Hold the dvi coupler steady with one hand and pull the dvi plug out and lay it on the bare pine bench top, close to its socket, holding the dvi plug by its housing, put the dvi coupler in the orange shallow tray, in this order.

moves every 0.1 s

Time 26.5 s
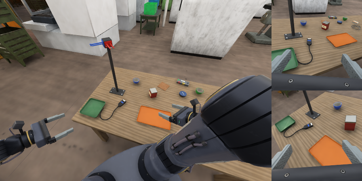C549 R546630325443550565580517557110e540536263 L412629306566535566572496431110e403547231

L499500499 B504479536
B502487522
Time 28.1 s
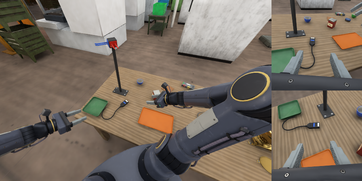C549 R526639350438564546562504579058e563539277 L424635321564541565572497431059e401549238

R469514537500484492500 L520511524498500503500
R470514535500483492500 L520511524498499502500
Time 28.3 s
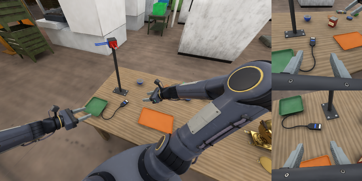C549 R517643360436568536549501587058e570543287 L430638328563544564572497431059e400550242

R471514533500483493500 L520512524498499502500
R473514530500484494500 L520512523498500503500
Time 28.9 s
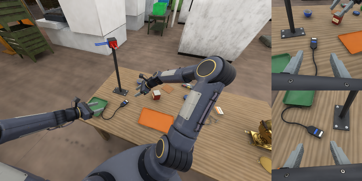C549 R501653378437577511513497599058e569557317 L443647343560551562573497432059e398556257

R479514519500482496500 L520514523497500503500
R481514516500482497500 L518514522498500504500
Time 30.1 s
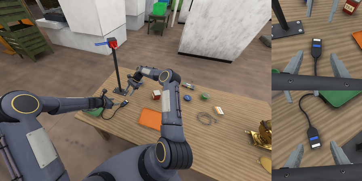C549 R483670390450577461440501580058e547592348 L463667367551567554574499432059e413568287

R495508497499488502500 L507512507498499503500
R496507496499490502500 L506511506498500503500
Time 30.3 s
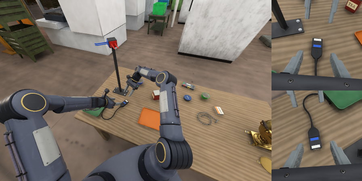C549 R482671389452576457434501575058e544597349 L464670368549569553574499433059e415569290

R498505496499492502500 L504510504498500503500
R498504496499493502500 L503508503498500502500
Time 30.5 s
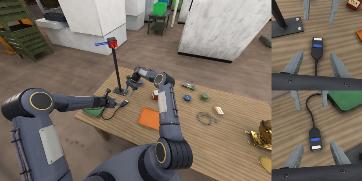C549 R482673388454575453429500570058e542600350 L465672370548571552574500433059e419570292

R498503497499495501500 L502506502499500502500
L501503501
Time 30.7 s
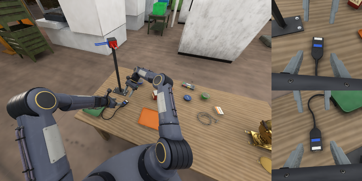C549 R481674388455574450426500568058e541602351 L465674371547572551574500433059e421570293

R500499498500499500500
R500499498 L500500498
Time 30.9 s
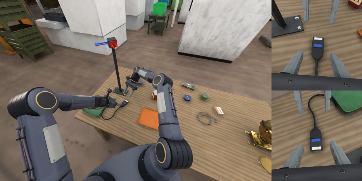C549 R481674388455574450426500567058e540602351 L466674371547572551574500433059e421571294

hold
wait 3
R500499498 L500499498
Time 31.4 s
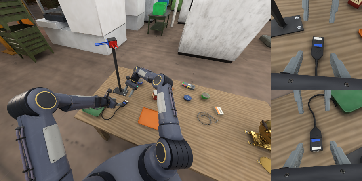C549 R481674388455574450426500567058e540602351 L466674370547572552574500433059e421571294

R500498497 L499498498
R500498498 L499498498
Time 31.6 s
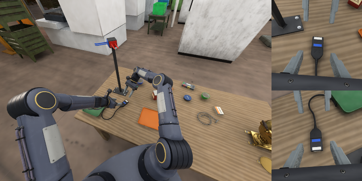C549 R481674388455574450426500567058e540602351 L465674370547572552574500433059e421571293

hold
hold
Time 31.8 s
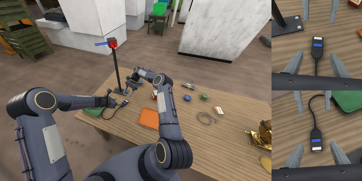C549 R481674388455574450426500567058e540602351 L465674370547572551574500433059e421570293

hold
R500507497500500500493 L503507500499500500493
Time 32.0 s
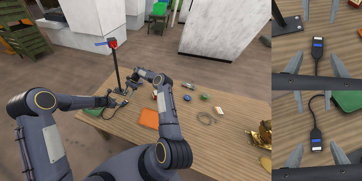C549 R481674388455574450426500567058e540602351 L465674370547572551574500433059e421570293

R499515494 L507516502
R497523491 L509523505500500499500
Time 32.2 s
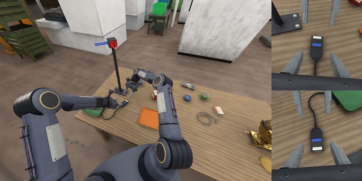C549 R481678386455574450426500567053e540603351 L467678371547572551574500432059e421573295

R493525490501500500500 L509524508
R492524490 L509524508
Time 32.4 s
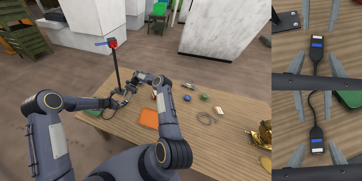C549 R479684384455574450426500567051e540605352 L470684373547572551574499432052e419579298

R492521490 L509522508
R493518491 L507517507
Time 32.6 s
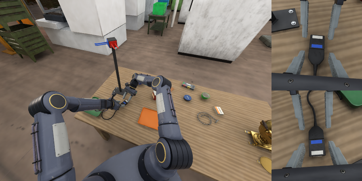C549 R478687383455574451426500567051e540607352 L471687375547572551574499432052e419584301

R494515492 L506515505
R496511494 L504511504
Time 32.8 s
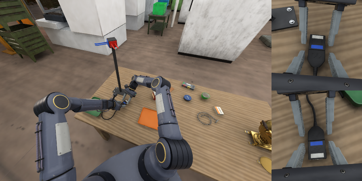C549 R477691381455574451426500567051e539608352 L472692376547572551574499433052e419588303

R497508495 L503508502
R498504497 L502504501
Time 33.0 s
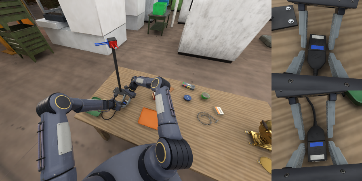C549 R476693380455574451426500567051e539609352 L473693377547572551574499433052e419590304

hold
hold
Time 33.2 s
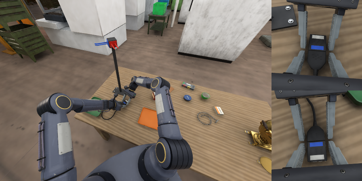C549 R476693381455574451426500567051e539609352 L473693377547572551574499433052e419590304

R500499499500500500460 L499499498500499500460
R500499499500500500460 L499499498500499500460
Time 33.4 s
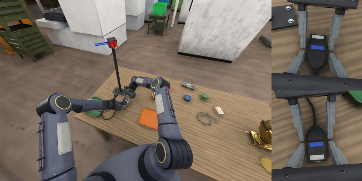C549 R476693381455574451426500567051e539609352 L473693377547572551574499433052e419591304

R500499498500500500460 L500499499500500500460
hold
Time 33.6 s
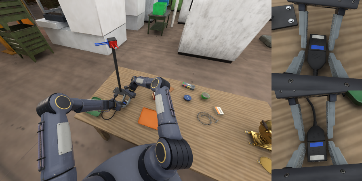C549 R476693381455574450426500567050e539609352 L473693377547572551574499433052e419590304

R500499499
R500499499500500500490 L500499498500500500460
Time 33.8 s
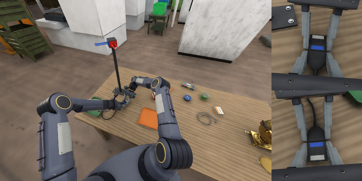C549 R476693381455574450426500567040e539609352 L473693377547572551574499433039e420590304

R500499499500500499490
R500499499500500499490
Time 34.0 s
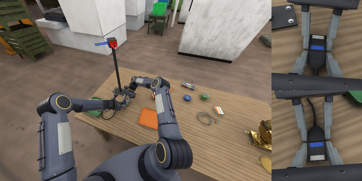C549 R476693380455574450426500567040e539609352 L473693377547572551574499433039e420590304

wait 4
R501499500501500500500 L498499497500500501500
R501499501 L496500495
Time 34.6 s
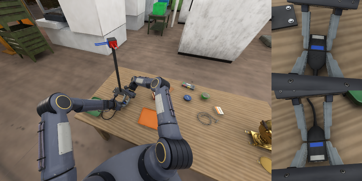C549 R476693380455574450426500567040e539609352 L473693377547572551574499433039e420590304

R502499502502500499500 L495500494500497501500
R503500503 L494501492499495501500
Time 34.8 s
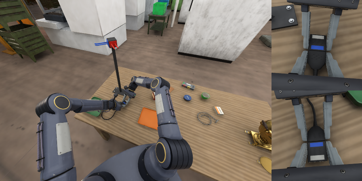C549 R476693380455574450425500567040e538609352 L473693377546572552575500434039e417591304

R504500504502501498500 L494501492498501501500
L494500493499508501500
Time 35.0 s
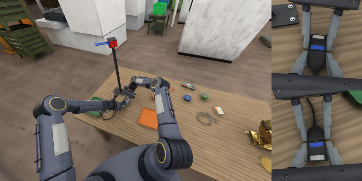C549 R476693380456574450425500567040e539609352 L473693376546572552575499434039e417591304

R506499506 L495499493499504502500
L494500494499494501500
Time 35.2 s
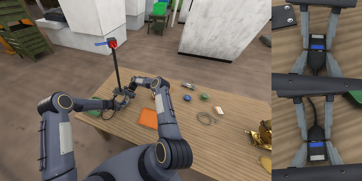C549 R475693380455574450426500567040e538609352 L472693376548572550572500431039e421588304

R505500506503501498500 L494502492498494501500e489502497
R505500505 L493501492498502501500e525485502
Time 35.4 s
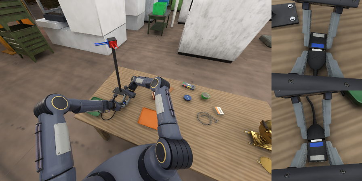C549 R477693381456575451426500567040e539609352 L472693376545573552576499435039e417590303

L497499494499508501500e540481505
R501499500 L499499497499502501500e524490503
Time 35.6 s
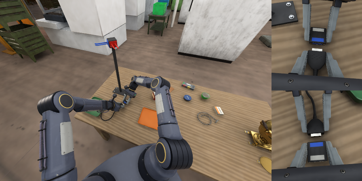C549 R477693382456576452426500567040e538608352 L471693375548573549572499431039e425586304

L498499498500492501500e500498499
L498499498500494501500
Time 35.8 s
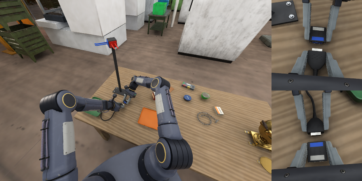C549 R477693382456576452426500567040e538609352 L470693374545574551575499434039e426585304

R500499499501500499500 L498500496500504501500
R500499499500500500500 L498499495500506500500e501501501
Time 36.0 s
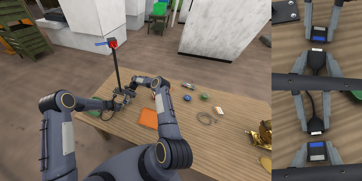C549 R477693382457577452426500567040e538608352 L470693374545574550574500433039e427585304

L496499493500501499500e486503497
R500500499498500501500 L494499493501498498500e479505496
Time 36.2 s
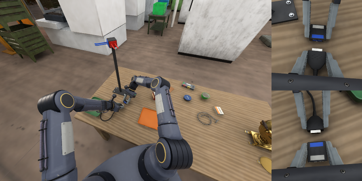C549 R477693382456576452426500567040e538609352 L469693373546574549573499432039e424585303

R500499499498500501500 L495499494502499498500e481505496
R500499499499500501500 L496499495
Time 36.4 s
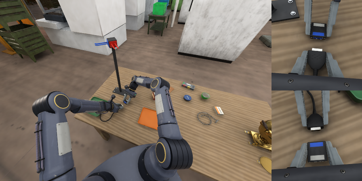C549 R477693382456575451426500567040e538610352 L468693372546573550574499433039e419586302

L498500496
L499500497
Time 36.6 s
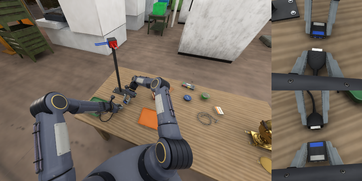C549 R477693382455575451426500567040e539610352 L468693371547572551574499433039e418586302

hold
hold
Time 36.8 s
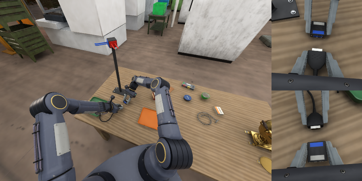C549 R477693382455575451426500567040e539610352 L468693371547572551574499433039e418587302

L500499499500500500519
hold
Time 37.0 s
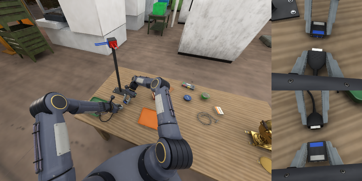C549 R477693382455575451426500567040e539610352 L468693371547572551574499433039e418586302

hold
hold
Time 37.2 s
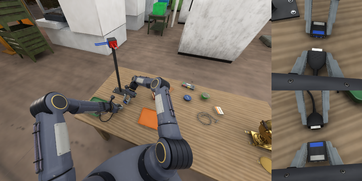C549 R477693382455575451426500567040e538610352 L467693371547572551574499433040e418586302

hold
hold
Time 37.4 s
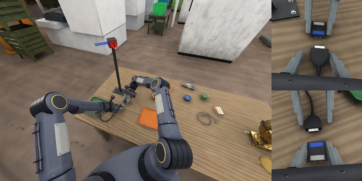C549 R477693382455575451426500567040e539610352 L467693371547572551574499433058e418586302

hold
L498493496
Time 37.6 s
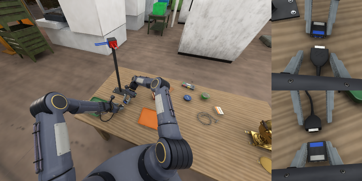C549 R477693382455575451426500567040e539610352 L467693371547572551574499433058e418586302

L495483492
L491471489501498502500
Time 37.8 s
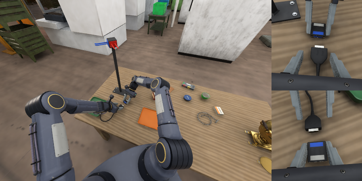C549 R477693382455575451426500567040e539610352 L466688369546572551574500433058e418583300

L488462487502495505500e497465477
R501494498 L487463487502493508500e516459478
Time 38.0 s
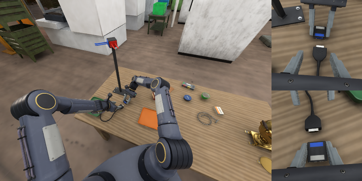C549 R478693382455575451426500567040e539610352 L463680367541573554577504437058e417576295

R502487497 L488468487502492510500
R503482497 L489472488502492510500
